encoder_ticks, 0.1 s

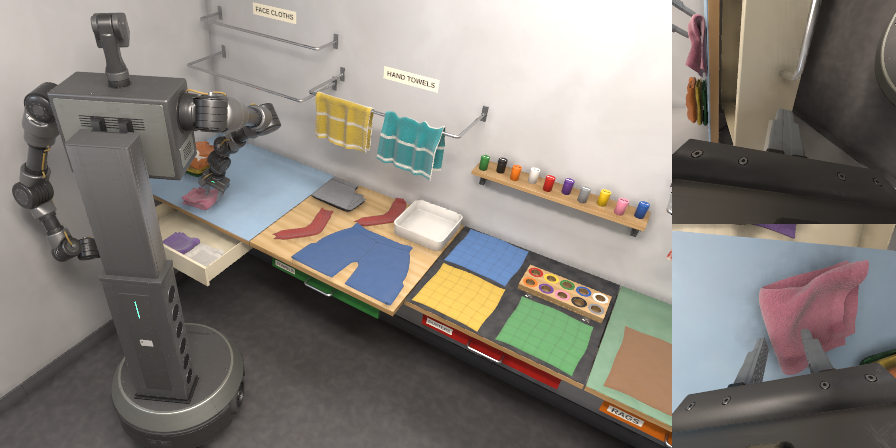R joints 65 18 -120 86 -30 -22 -15, 471 -89 822, 17 27 -95, 24 92 31, 45. L joints 1 29 -110 63 62 -1 -39, 209 181 709, 71 -50 -50, -43 26 -86, 0. Torso joints 918. Base. Camera -1396 -762 2112, 80 6 -60, 9 -100 3
2792,2258,685,3025,1701,1798,1873,45,2064,2378,797,2769,2758,2042,1601,0,918,0,0,2048

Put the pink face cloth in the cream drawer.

2772,2249,681,2991,1719,1805,1855,45,2064,2378,797,2768,2758,2043,1602,1,918,0,0,2048
